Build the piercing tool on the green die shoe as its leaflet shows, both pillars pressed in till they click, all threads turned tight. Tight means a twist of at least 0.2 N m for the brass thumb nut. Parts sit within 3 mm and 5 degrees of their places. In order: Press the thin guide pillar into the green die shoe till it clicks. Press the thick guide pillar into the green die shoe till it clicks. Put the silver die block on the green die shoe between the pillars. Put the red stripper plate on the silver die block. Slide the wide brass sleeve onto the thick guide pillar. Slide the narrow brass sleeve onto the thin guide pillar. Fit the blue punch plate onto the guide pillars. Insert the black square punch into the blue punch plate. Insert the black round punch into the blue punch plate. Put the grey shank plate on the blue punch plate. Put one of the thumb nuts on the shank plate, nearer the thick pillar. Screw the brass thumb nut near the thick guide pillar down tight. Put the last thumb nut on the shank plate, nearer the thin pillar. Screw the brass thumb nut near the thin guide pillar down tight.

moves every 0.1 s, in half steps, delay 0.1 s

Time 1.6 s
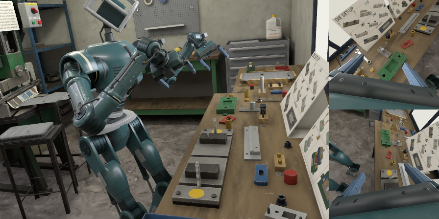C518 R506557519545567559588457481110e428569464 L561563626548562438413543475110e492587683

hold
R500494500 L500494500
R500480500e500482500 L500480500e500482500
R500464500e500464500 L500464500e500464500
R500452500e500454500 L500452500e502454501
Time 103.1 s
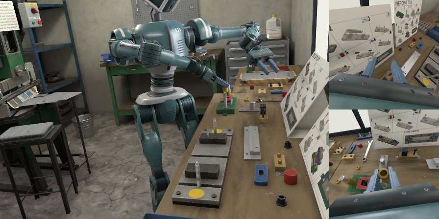C518 R565586590582558496495500400025e478531535 L609569558532559426408500460042e617531669

hold
hold
hold
R499502513
R501504525
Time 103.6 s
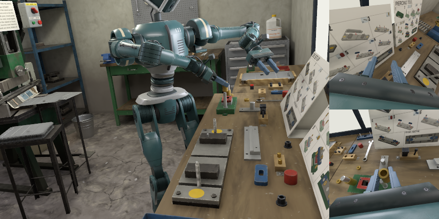C518 R565586591582558496495500400025e479531535 L609569558532559426408500460042e617531669

R501512525
R500518516501500498500
R500518506
R499516502500500500500
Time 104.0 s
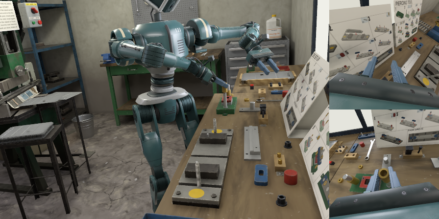C518 R565589595582557496495500400025e481535537 L609569558532559426408500460042e617531669

hold
R500504500
hold
hold
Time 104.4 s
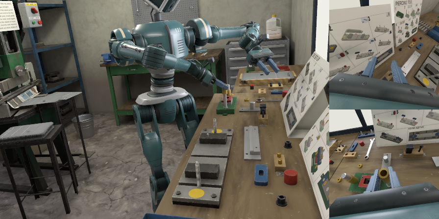C518 R565591595582557496495500400025e482535537 L609569558532559426408500460042e617531669

R500510500
R500522500
R500532500
R500540500
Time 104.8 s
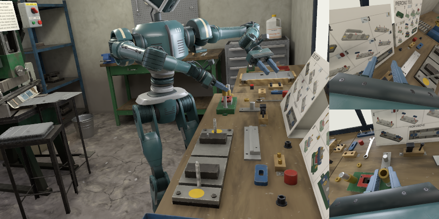C518 R565595595582557496495500400025e482538538 L609569558532559426408500460042e617531669

R500544500
R500546500
R500542500
R500538500
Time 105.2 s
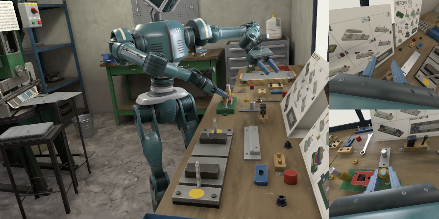C518 R565604595582557496495500400025e481545539 L609569558532559426408500460042e617531669

R500528500
R500516500
hold
hold
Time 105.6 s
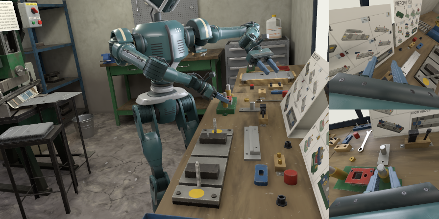C518 R565608595582557496495500400025e481548540 L609569558532559426408500460042e617531669

R500502500500500500513
hold
hold
hold
hold
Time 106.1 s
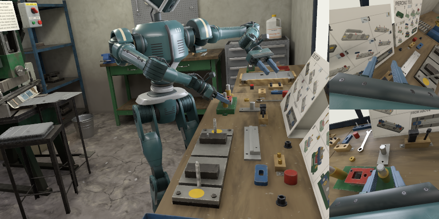C518 R565609595582557496495500400038e481548540 L609569558532559426408500460042e617531669

hold
R491488498 L516482512504488501540
R480474495 L532462524509476504540
R457456479500506500500 L550442538512462507540
R434446458500512500500 L562432549515454510540
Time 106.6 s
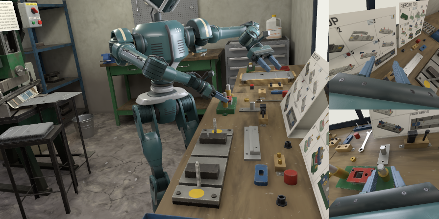C518 R562605594582557496495500400038e478545537 L614564562539563433413500450059e617529669

R426450438500518500500 L568430556516450512534
R428460421500522500500 L571434559514448513500
R431470411501524502500 L574440562512448513500
R434476404501524502500 L577446568513448515500
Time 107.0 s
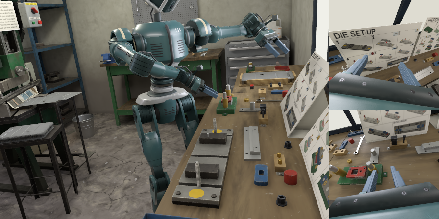C518 R546595580581557485481500402038e462537528 L628549574553573457437499422095e617528667

R437478401500524500500 L580456571511448516500
R441480400500524500500 L583466572509448516500
R441480400498522501500e405458487 L585476574507448519500
R441480402498522501500 L583486574505450519500
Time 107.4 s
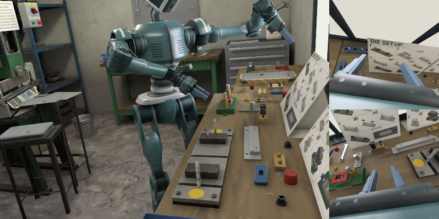C518 R533590559576558471464500407038e441530523 L644540589555582483471499404098e618528666

R437480403500524500500 L584498576505448517500
R434482406501524502500 L584508576503448518500
R432480407501524502500 L580524571501448518500
R431478409500524500500 L575542568499448517500
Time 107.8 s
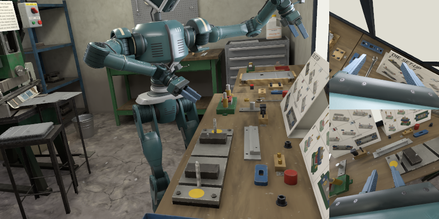C518 R519586539570558458449500414038e420522525 L662540605544590503508499400098e618527666

R426478413500524500500 L567564560497450518500
R420478416500526500500 L556578553494450516500
R416478422501526502500e409498546 L542592540494450516500
R412478425501526502500 L529600529492450515500
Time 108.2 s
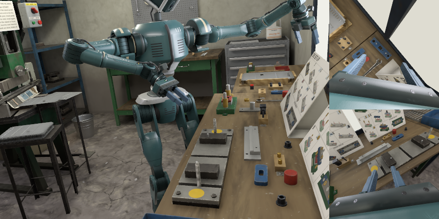C518 R503581520561558447434501425038e399519534 L675554618529595514544500410098e618529666

R411476427500526500500e412508558 L520606519490450515500
R408476430500528500500e424518561 L513608515487448514500
R402476434500528500500e429516564 L509612510485448513500e503514495
R404476438500526500500 L506608507484450511500
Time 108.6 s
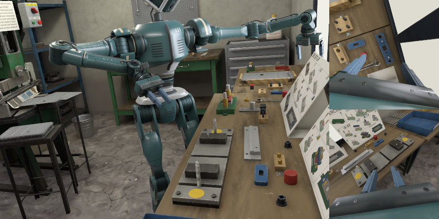C518 R483576505549559436421501439038e382522547 L678577622512598514575500433098e618532665

R402474438499526502500 L506606507484450511500
R405478444501526502500 L506606507484452509500
R422482460500522500500 L507590504485460506500
R442486479500516500500 L507566502488470503500
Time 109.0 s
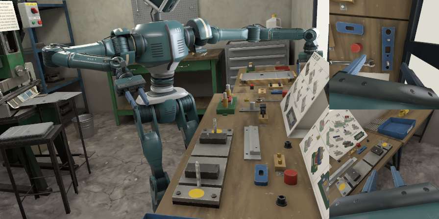C518 R462571493537559428411500455038e372525559 L680600623502600504593500465098e618537662

R463492496 L504538501494482502500
R484498502500504500500 L502516501498492501500
R497500503 L500504500
hold
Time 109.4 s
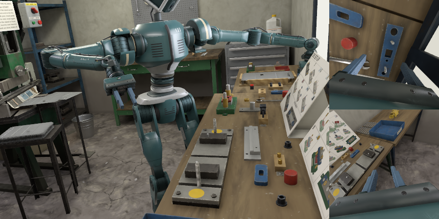C518 R456569492532559426408501460038e370526563 L681607624500600500597500476098e618539661

R500500500
hold
L500502500
L500516500498498501500
L500532500
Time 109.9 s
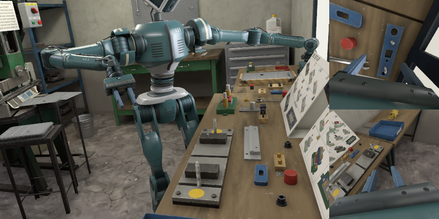C518 R456569492532559426408501460038e370526563 L681608623500600500597500476098e618540661

L501544502501498502500
L500552500501498502500
L500552500500498500500
L500544500
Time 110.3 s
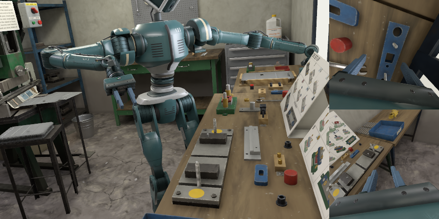C518 R456569492532559426408500460038e370526563 L681618623499600500598501478098e617545658

L500526500
L500510500
hold
hold
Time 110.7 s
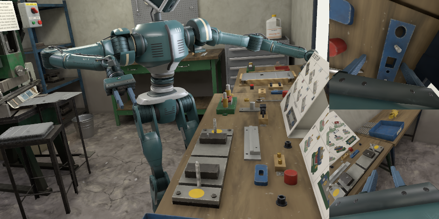C518 R456569492532559426408500460038e370526563 L681622624499600500598501478098e617546656

L500498500500500500460
L500498500500500500460
L500500500500500500460
L500500500500500500460
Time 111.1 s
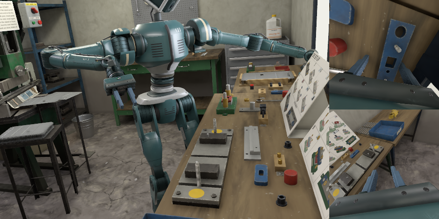C518 R456569492532559426408500460038e370526563 L681622623500600500598500478075e617546656

L498500501500500500460
L496500501500500500460
L494500502501500502460
L496500501501500502460
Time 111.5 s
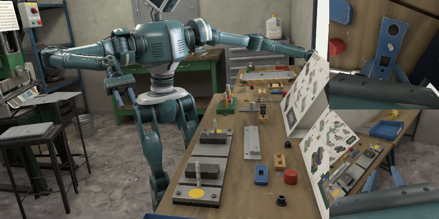C518 R456569492532559426408500460038e370526563 L681622624500600499598500478050e617546656

L498500501501500502490
L498500501501500502490
L498500501500500500490
hold
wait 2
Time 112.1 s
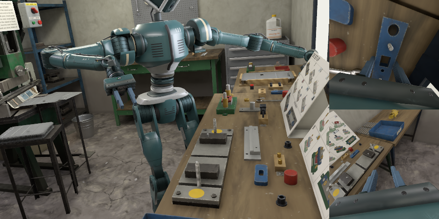C518 R456569492532559426408500460038e370526563 L681622624500600499598500478050e617546656

hold
L496482501
L491462507500502500500
L481430522500512500500
L465410539500522500500
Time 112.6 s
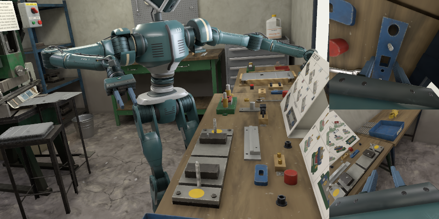C518 R456569492532559426408500460038e370526563 L680619624499600500597501476050e617541663

L448398546498526501500
L438406538498528501500
L427418521500528500500e473400558
L416426503500528500500
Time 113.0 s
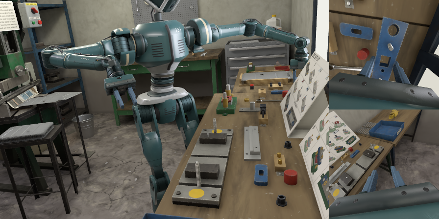C518 R456569492532559426408500460038e370526563 L668600632500600500590500457050e613519678

L411432488498530501500
L410436476498530501500
L411442463498528501500
L413446456498528499500
